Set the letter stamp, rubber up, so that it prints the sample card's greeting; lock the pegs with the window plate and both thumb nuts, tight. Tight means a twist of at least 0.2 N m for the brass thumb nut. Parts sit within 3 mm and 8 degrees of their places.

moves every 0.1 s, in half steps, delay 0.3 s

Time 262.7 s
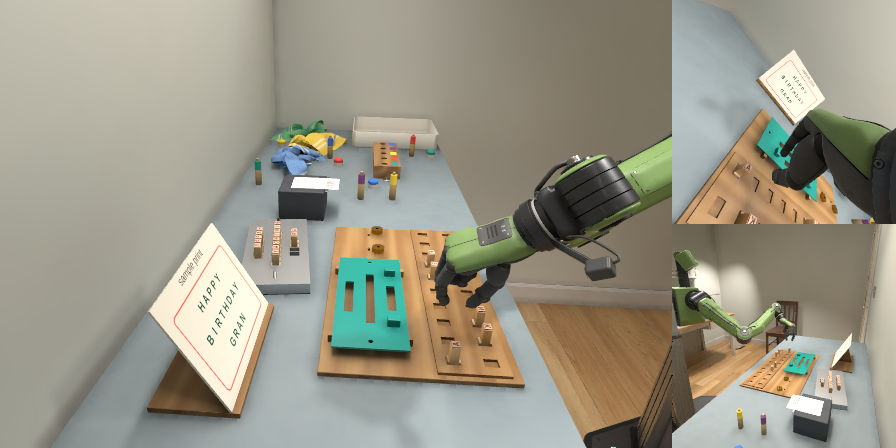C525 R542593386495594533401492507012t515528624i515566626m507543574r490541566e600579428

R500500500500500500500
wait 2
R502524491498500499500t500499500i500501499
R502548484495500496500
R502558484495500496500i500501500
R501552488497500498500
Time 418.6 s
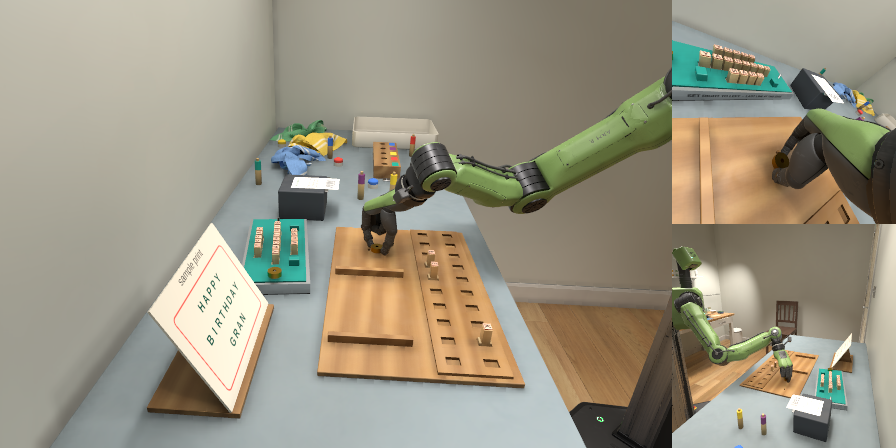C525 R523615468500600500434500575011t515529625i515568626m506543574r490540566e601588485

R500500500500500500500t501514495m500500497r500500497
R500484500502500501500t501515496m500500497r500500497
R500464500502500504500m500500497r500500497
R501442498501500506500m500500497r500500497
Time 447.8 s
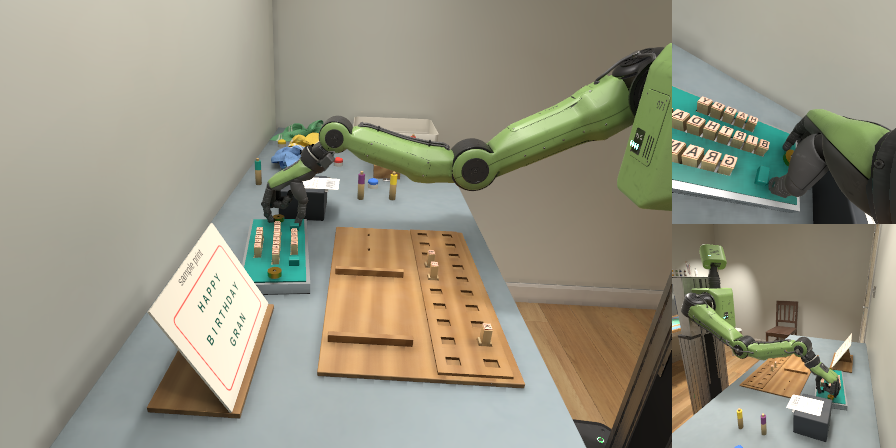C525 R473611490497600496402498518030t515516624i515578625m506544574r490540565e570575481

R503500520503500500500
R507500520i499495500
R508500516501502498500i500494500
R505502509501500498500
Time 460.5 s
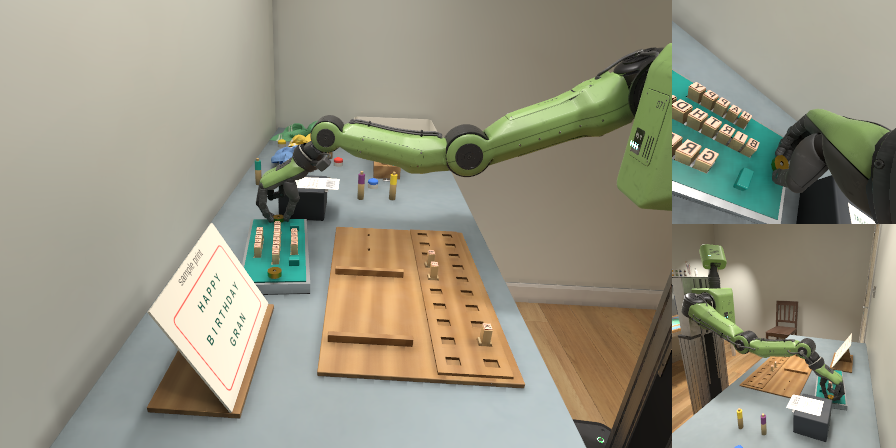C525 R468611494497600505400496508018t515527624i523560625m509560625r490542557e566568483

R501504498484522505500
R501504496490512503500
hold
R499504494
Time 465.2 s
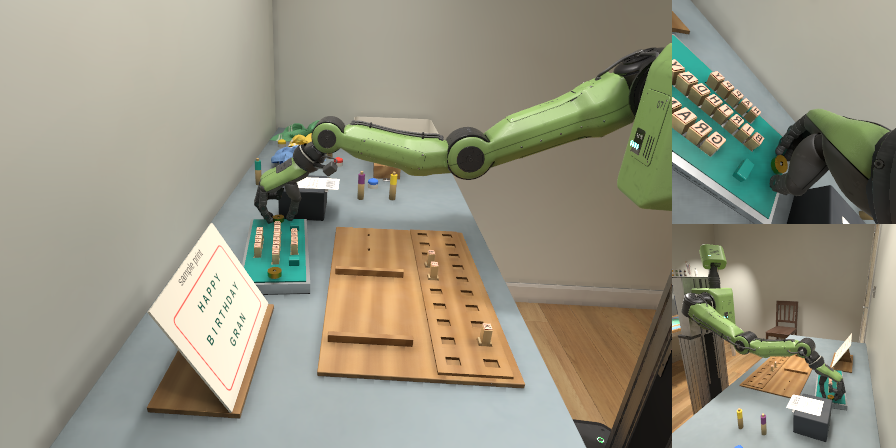C525 R468611494494598517401496490028t515519624i524562626m506562626r490540566e566569482

Rt503530491i497487494m499487493r500500497
Rt503529490i497485493m499486492r500500497
Rt503529490i497482493m500484492r500500497
Rt502529490r500500497
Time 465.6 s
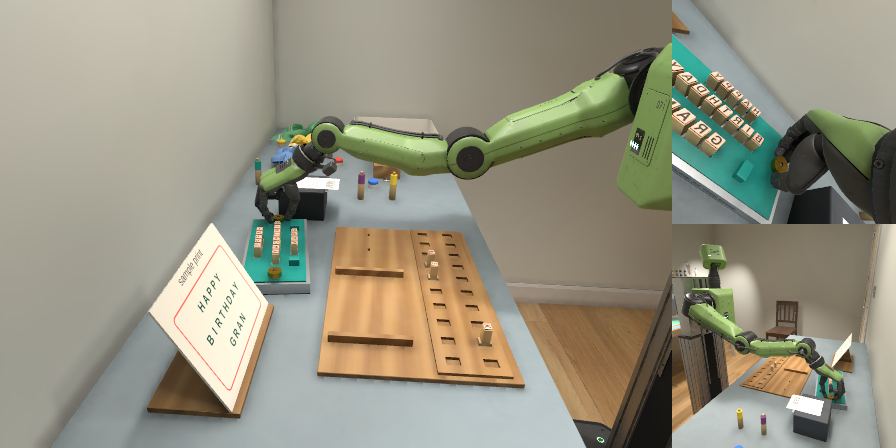C525 R468611494494598517401496490020t515525624i524560625m506560625r490540565e566569482

R502502501r500500497
R502502501498502499500i496484493r500500497
R502504501491510498500
R500504503484522498500r500501498
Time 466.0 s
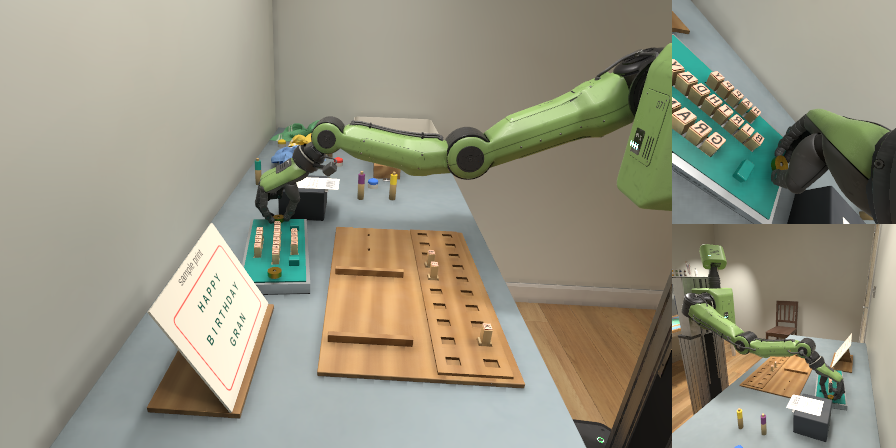C525 R468611494494598517401496490018t516526624i524558625m508559625r490541561e566569482

R502504504480528500500
R502504504479528501500
R502504504479528501500t505530489i498485494m496483492r500501498
R502504504479530501500
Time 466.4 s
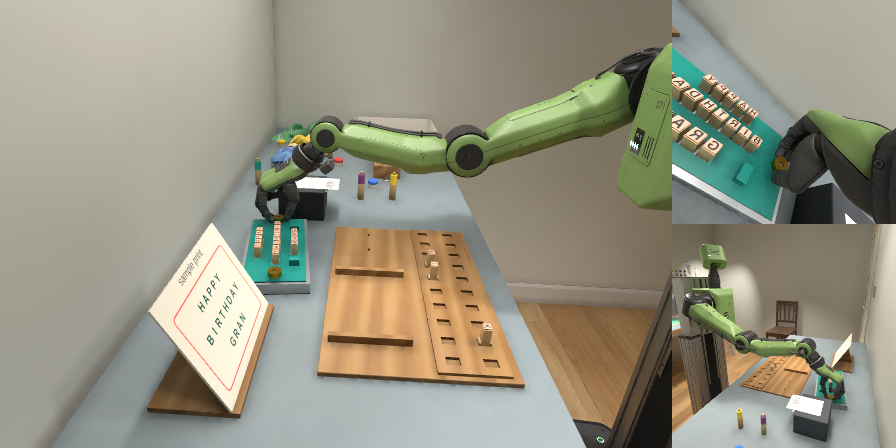C525 R467611494496599512400497497018t515526624i523558625m509559625r490541558e566567483

R503504502479530504500
R502504501481528505500
R500504500488518503500
hold
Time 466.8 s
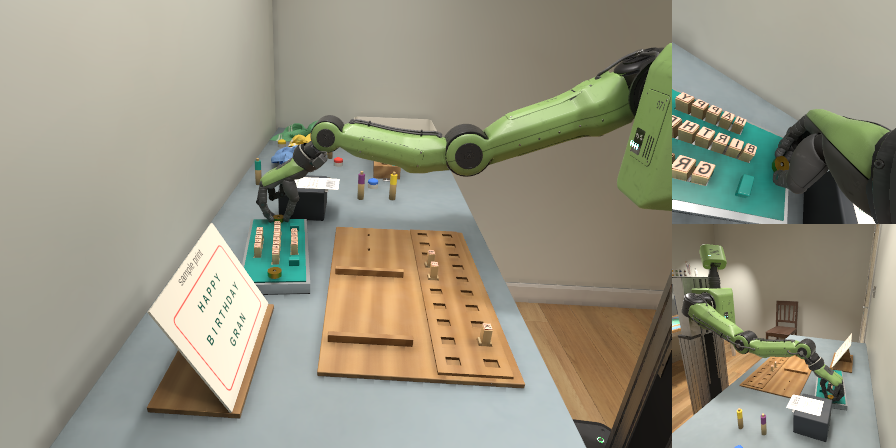C525 R468611494496600497402497518017t513527624i524558625m505558625r490542556e566568484

hold
hold
hold
hold
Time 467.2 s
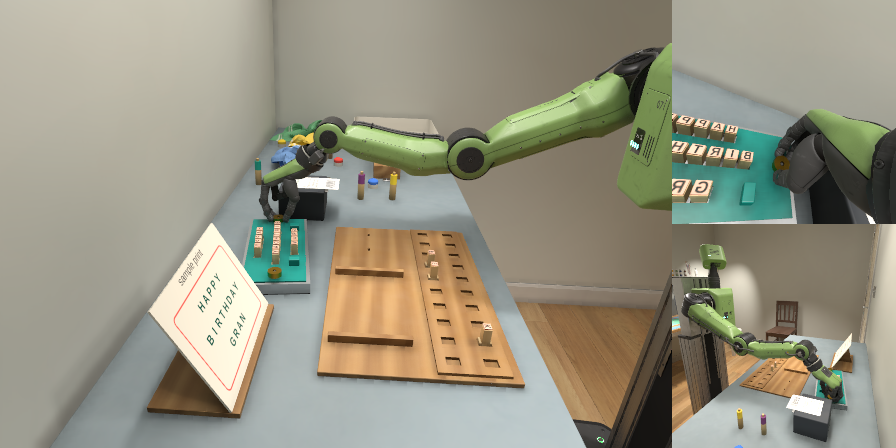C525 R468611494493599489405497531016t513527623i524558625m505558625r490542556e567570484

hold
Rt503515496i498492497m501492497
Rt500501500i500499500m500499500
Rt500499500i500502500m500501500
Rt500498500i500503500m499503500
Rt500497500i500504500m499504500
Rt501493500i500510500m500511500r500499503
Rt502490500i500512500m501515500r500499505
Rt503490501m502513501r500498507
Rt503492501m502504501r500499506
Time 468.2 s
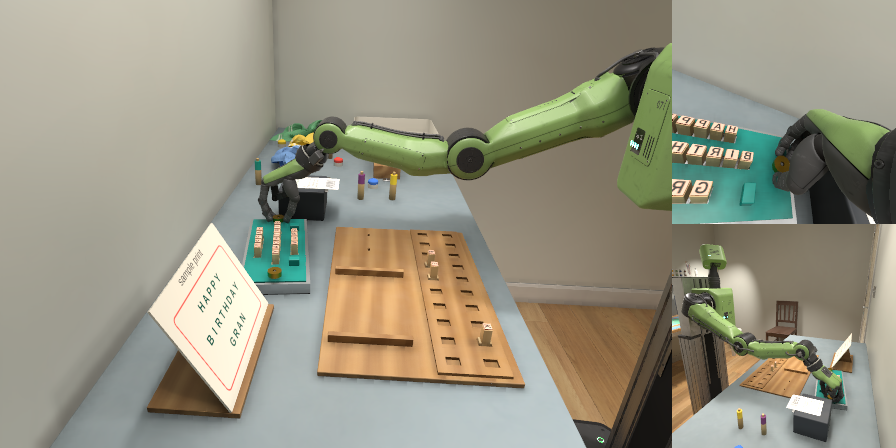C525 R468611494493599489405497531022t513524624i524562625m504561625r490542556e567570484

Rt502494501r500499505
R501504498r500500503
hold
hold
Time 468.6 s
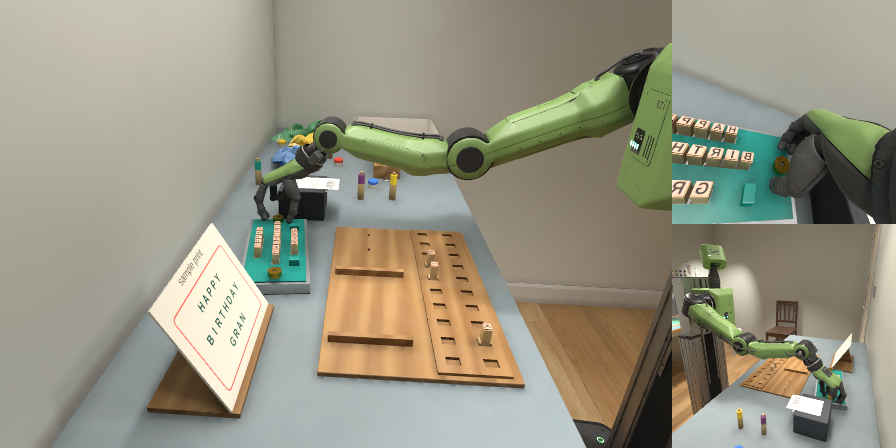C525 R468611494493599489405497531044t515516624i524573625m506576626r490540563e567570484

R501502498508490499500t501497501
R501502498516478495500
R502502497521472496500
R502502497521472496500t498497500
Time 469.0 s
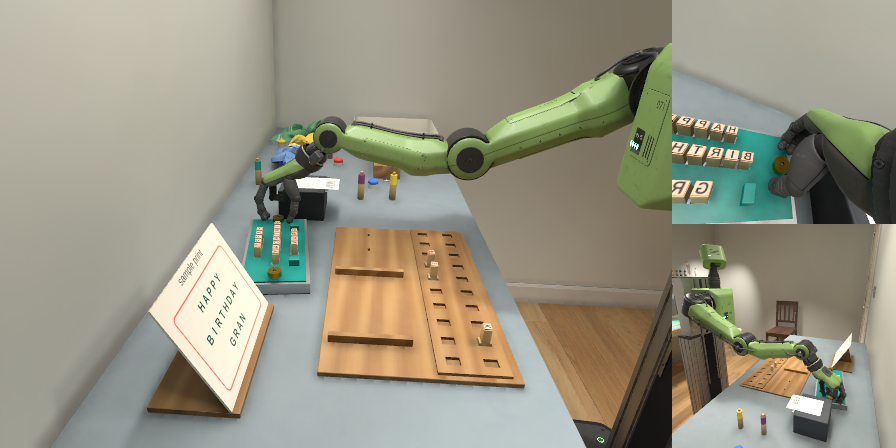C525 R468611494493599489405497530043t516516624i524574625m506574626r490540566e567570484

R501502496520472497500t498499500
R500504497521472499500t497500500
R500504497522472501500
R500504497520474500500t497501500
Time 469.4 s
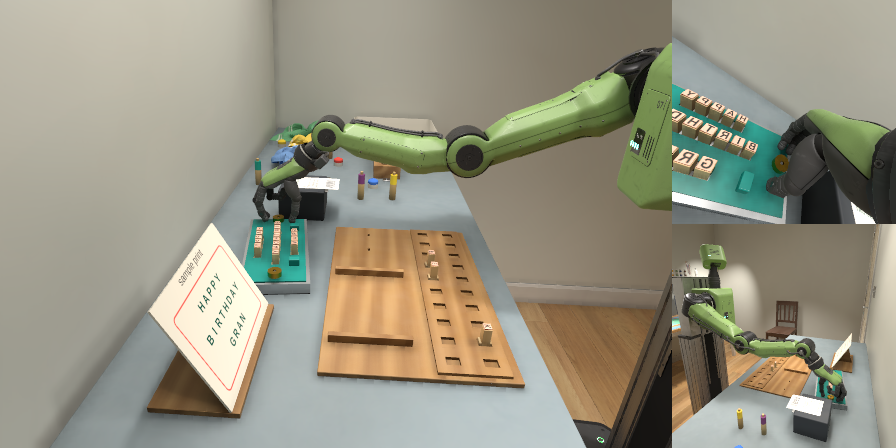C525 R468611494497600503401497510045t517514625i524574625m506574626r490540566e566568483

R501504498513484500500t497502500
R500504500
hold
Rt499502499
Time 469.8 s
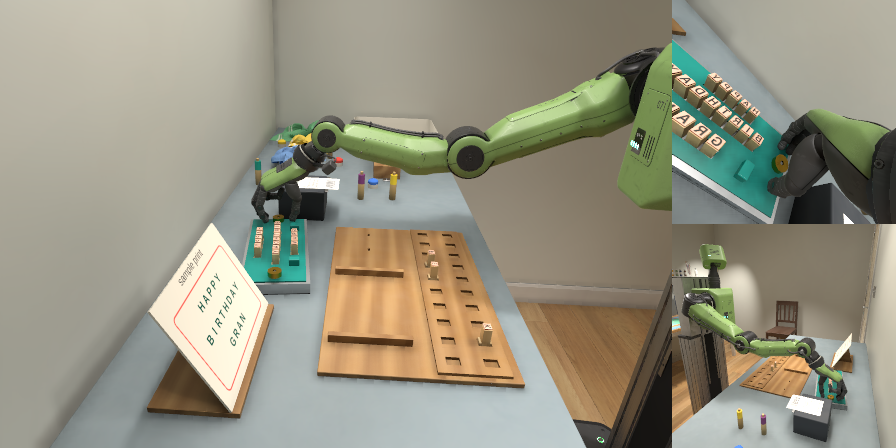C525 R468611494496599516400497491044t515515625i524574625m506574626r490540566e566569482

Rt500502499
hold
Rt501504500i500496500m500495500
Rt501505500i500495500m500494499
R500502500500500500500m500494500
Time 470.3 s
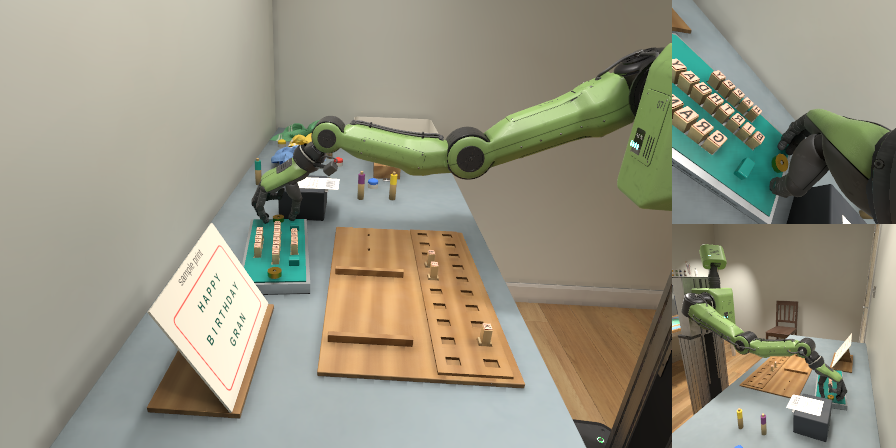C525 R468611494495598517401497490042t514517624i524573625m506574626r490540566e566569482

Rt501504500i500495500m500495500
Rt501503500i500495500m500495500
Rt500503501i500495500m500494500
Rt500503501i500494500m500495500
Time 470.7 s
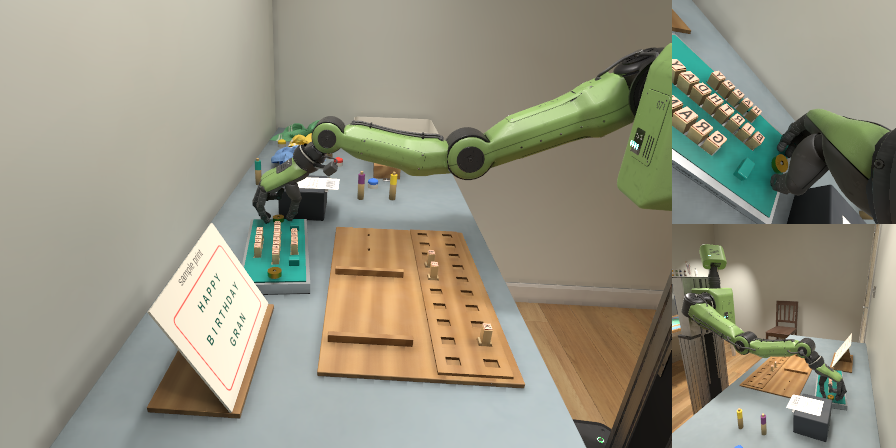C525 R468611494495598517401496490033t514522624i524570625m506569625r490540566e567569482

Rt500504500i500494500m500495500
Rt500506500i500494500m500499500
Rt500507499i500494499
Rt500501499i500495499m500500499
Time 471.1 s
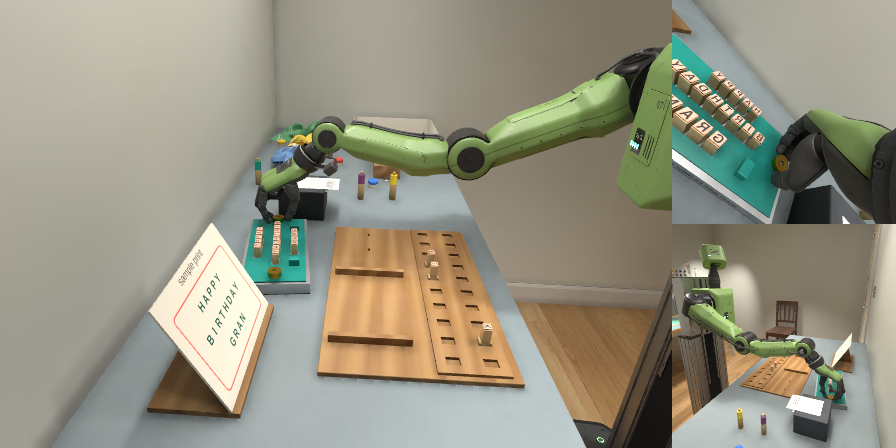C525 R468611494495598517401496490024t515525625i524565626m506563626r490540566e567569482

Rt501514497i498493498m499492497r500500499
Rt503525492i497488496m499486494r500500497
Rt504534486i497483493m499483492
Ri497483493r500500497
Rt504533486m499483492r500500497
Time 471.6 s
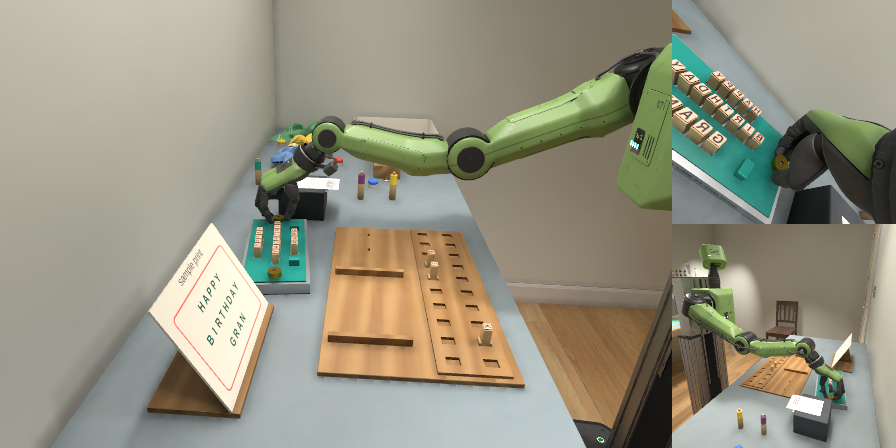C525 R468611494495598517401496490019t515527625i524561626m506562626r490540566e567569482

R499504502498502499500
R498504503491512498500r500500497
R498504506483522499500
R498504506480528500500r500501497
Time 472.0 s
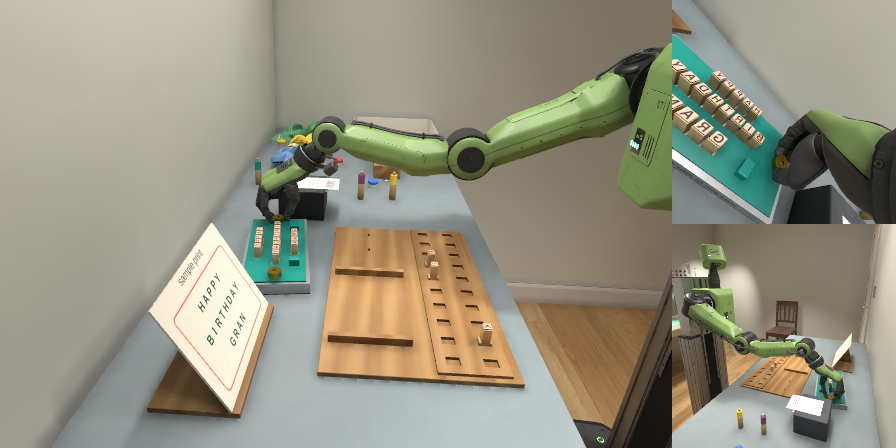C525 R468611493495598517401496490016t515529624i524560625m505560625r490540562e567569482

R498504506479530501500
R498504506479530501500
R499504504478530503500r500501499
R499504504479530504500
